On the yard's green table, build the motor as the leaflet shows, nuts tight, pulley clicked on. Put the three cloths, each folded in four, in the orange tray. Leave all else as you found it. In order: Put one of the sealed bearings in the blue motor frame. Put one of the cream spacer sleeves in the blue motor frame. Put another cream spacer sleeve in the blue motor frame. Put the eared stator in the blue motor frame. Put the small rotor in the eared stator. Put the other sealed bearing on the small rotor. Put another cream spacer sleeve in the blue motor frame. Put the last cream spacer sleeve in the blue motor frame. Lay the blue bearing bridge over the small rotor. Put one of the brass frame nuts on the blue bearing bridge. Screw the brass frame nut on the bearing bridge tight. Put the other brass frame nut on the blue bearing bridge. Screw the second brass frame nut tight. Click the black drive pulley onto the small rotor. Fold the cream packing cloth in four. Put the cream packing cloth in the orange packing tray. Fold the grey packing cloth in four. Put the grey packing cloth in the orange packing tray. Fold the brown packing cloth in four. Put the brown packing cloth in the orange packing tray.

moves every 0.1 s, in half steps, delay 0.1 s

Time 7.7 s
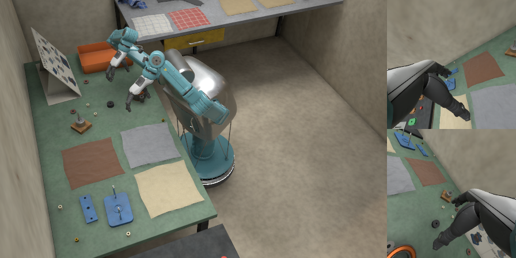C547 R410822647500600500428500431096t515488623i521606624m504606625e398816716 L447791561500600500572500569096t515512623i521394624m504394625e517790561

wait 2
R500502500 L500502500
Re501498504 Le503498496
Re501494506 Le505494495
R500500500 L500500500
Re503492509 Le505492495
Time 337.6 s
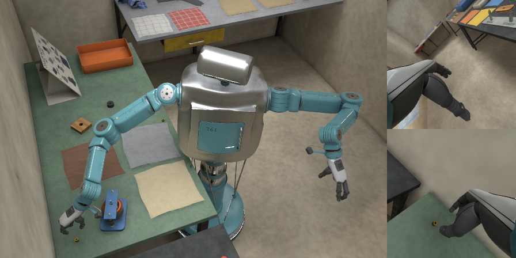C547 R388855436500600500410500456024t515519624i515573625m506543574e417798520 L645807462500600500456500590096t515512623i521394624m504394625e676771544

R498520498t500499500i500499500m500500501
R498520498t500502500i500498500m500500501
R498520500t500500501i499504501
R500520500t500501500
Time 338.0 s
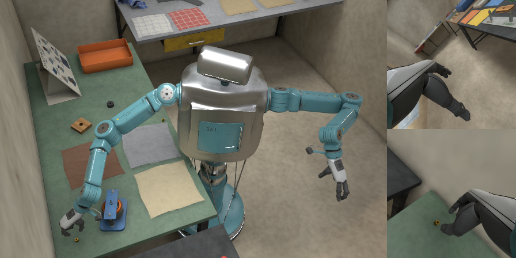C547 R388858436500600500410500456020t515521624i515569625m506543574e418799519 L645807462500600500456500590096t515512623i521394624m504394625e676771544

R500520498
R498520498i500501500
R498518500
R498516500
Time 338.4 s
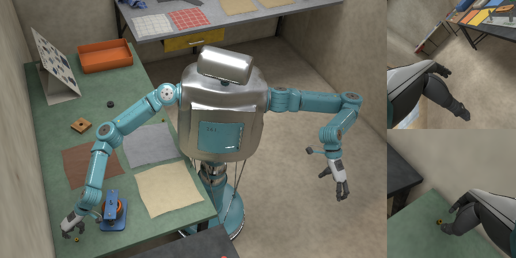C547 R388863436500600500410500456020t515522624i515571625m506543575e420801519 L645807462500600500456500590096t515512623i521394624m504394625e676771544

R500514500
R500512500
R500508500
R500504500
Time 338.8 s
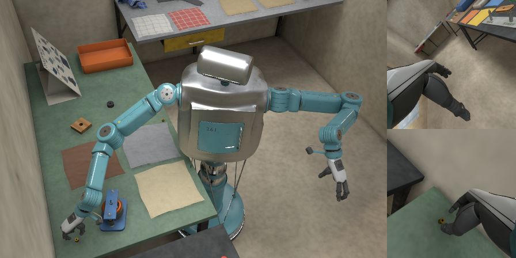C547 R388866436500600500410500456020t515522624i515571625m506543575e420802518 L645807462500600500456500590096t515512623i521394624m504394625e676771544

R500502500
hold
hold
R500506500500498498500t500503500i500497500
R500514500500496498500t500505499i500495499m500500499
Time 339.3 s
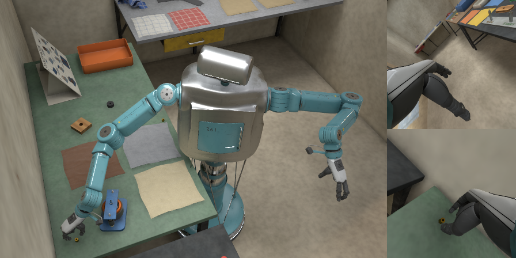C547 R388866436500600500410500456020t515522624i515571625m506543575e421802518 L645807462500600500456500590096t515512623i521394624m504394625e676771544

R500520500500496500500t501516496i502485496m500500497
R500522500500496502500t500503500i500497500m500501500e503502496
R500522498t501510498i501490498m500500499
R500518498t499493502i498507502m500500502
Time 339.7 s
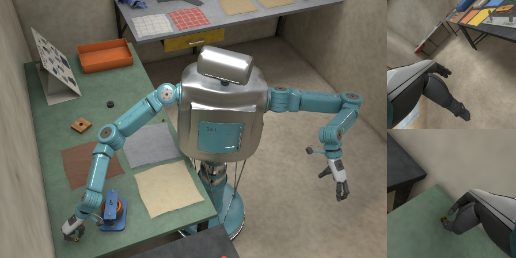C547 R388870436500600500412500453007t516531623i516563624m506544573e422803517 L645807462500600500456500590096t515512623i521394624m504394625e676771544

R500516500i499506501m500500501
R500510502
R500504500
R500502500
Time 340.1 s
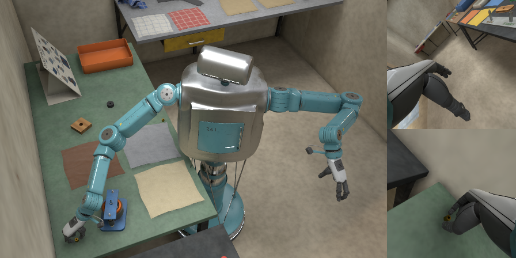C547 R388873436500600500412500453014t515526624i515567625m506544574e423804517 L645807462500600500456500590096t515512623i521394624m504394625e676771544

hold
hold
Rt501504500i500498500
Rt501506500i500496500
hold
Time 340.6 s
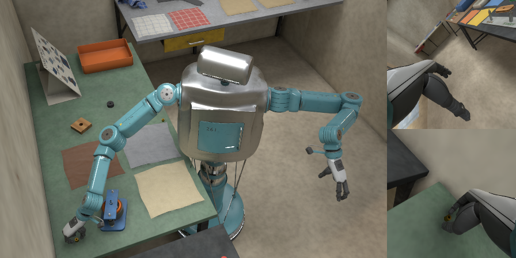C547 R388873436500600500412500453013t515527624i515567625m506544574e423804517 L645807462500600500456500590096t515512623i521394624m504394625e676771544

Rt500505500i500496500
Rt500504500i500496500
Rt499504500i500496500
Rt499504500i500496500
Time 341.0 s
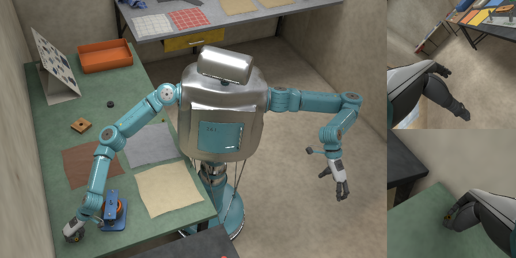C547 R388873436500600500412500453005t516533624i515562625m506544574e423804517 L645807462500600500456500590096t515512623i521394624m504394625e676771544

Rt500504500i501495500
Rt500502499i500498499
Rt501506498i501494498m500500498
Rt502511496i502489496m500500497
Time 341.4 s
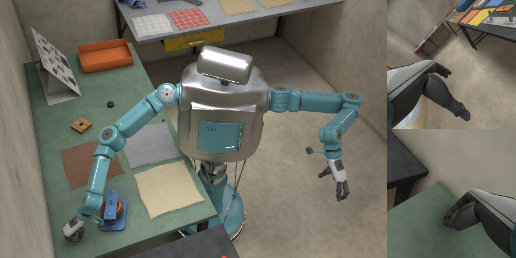C547 R388873436500600500412500453002t515535625i516560625m506544574e423804517 L645807462500600500456500590096t515512623i521394624m504394625e676771544

Rt502513496i502488496m500500497
Rm500500497
Rm500500497
Rm500500497
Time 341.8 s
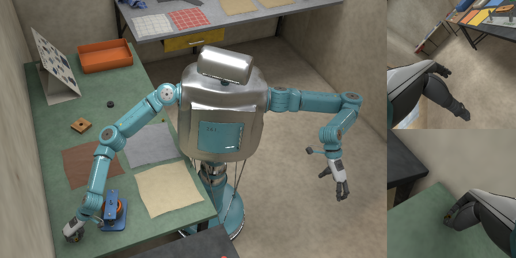C547 R388873436500600500412500453001t515536624i516559625m506544570e423804517 L645807462500600500456500590096t515512623i521394624m504394625e676771544

Ri502488496m500500497
hold
R500498500m500500497
R500492500
R500482500m500500497
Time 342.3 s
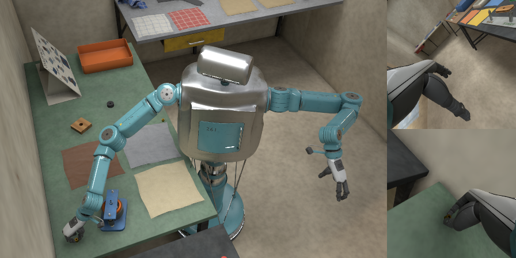C547 R388873436500600500412500453001t515536624i516559625m506544567e423804517 L645807462500600500456500590096t515512623i521394624m504394625e676771544

R500470500
R500462500
R502452500m500501498
R504442503
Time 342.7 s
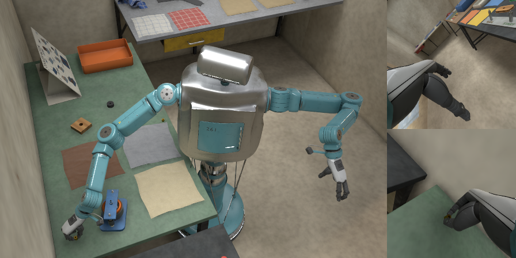C547 R388866436500600500412500453001t515536624i516559625m506544564e420801519 L645807462500600500456500590096t515512623i521394624m504394625e676771544

R508432503500500498500
R511424506
R517420509
R522422512
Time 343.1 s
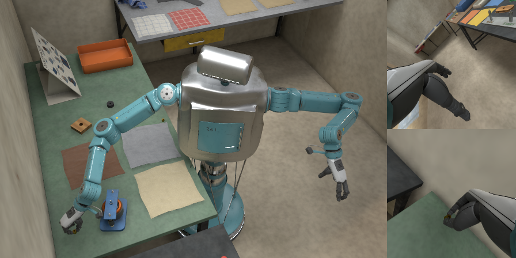C547 R390851437500600500412500453001t515536624i516559625m506545562e415795522 L645807462500600500456500590096t515512623i521394624m504394625e676771544

R532430515
R542438519e483470518
R554456527e485476520
R566474533
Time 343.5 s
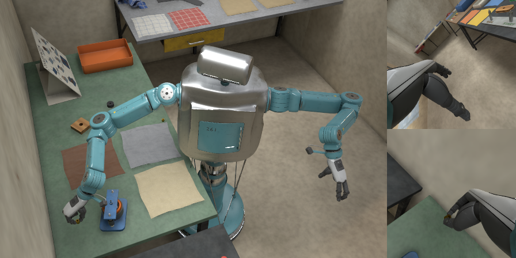C547 R397837440500600500412500453001t515536624i516559625m506545562e412790526 L645807462500600500456500590096t515512623i521394624m504394625e676771544

R572488534
R572496534
R566502531
R557508525
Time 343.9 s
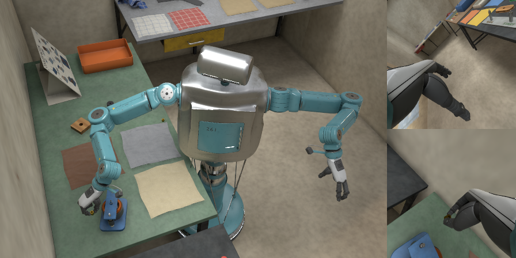C547 R412834448500600499412500453001t515536624i516559625m506545562e411789530 L645807462500600500456500590096t515512623i521394624m504394625e676771544

R546514519
R536518516
R525518510
R515516506
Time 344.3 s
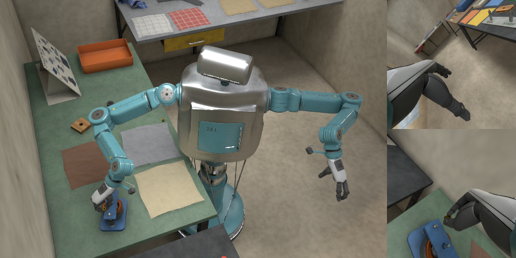C547 R421837451500600500412500453001t515536624i516559625m506545562e411791530 L645807462500600500456500590096t515512623i521394624m504394625e676771544

R510510504
hold
R500500500
hold
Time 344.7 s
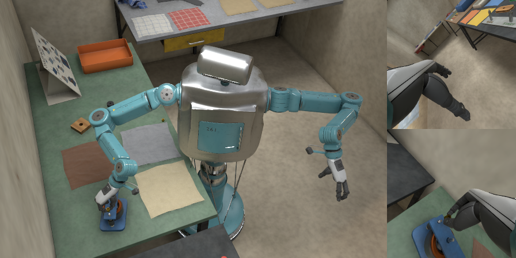C547 R423839452500600500412500453001t515536624i516559625m506545562e411792530 L645807462500600500456500590096t515512623i521394624m504394625e676771544

hold
R500506500
R500514500
R502520500
R502520498
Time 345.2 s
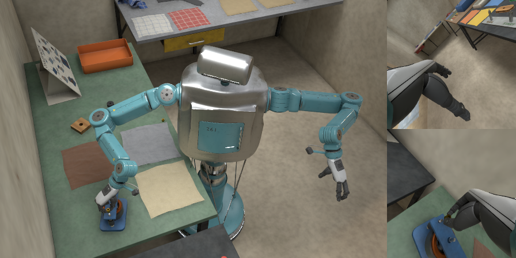C547 R423841452501600500412501453001t515536624i516559625m506545562e411792530 L645807462500600500456500590096t515512623i521394624m504394625e676771544

R500518498
R500514500
R500510500
R500506500
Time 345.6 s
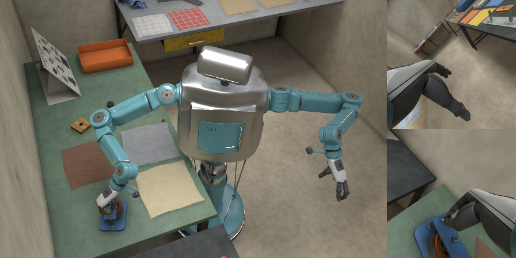C547 R423844452501600500412500453001t515536624i516559625m506545562e412794530 L645807462500600500456500590096t515512623i521394624m504394625e676771544

R500504500
hold
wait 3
R500500500
R500502500t503512496
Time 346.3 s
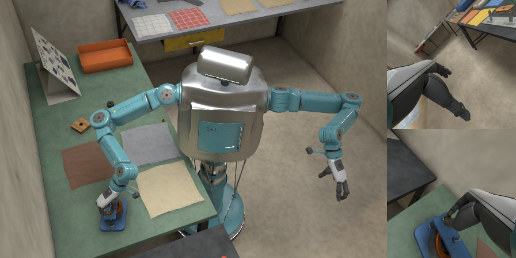C547 R423845452501600500412500453001t515536624i516559625m506545562e412794530 L645807462500600500456500590096t515512623i521394624m504394625e676771544

hold
R500504500
hold
hold
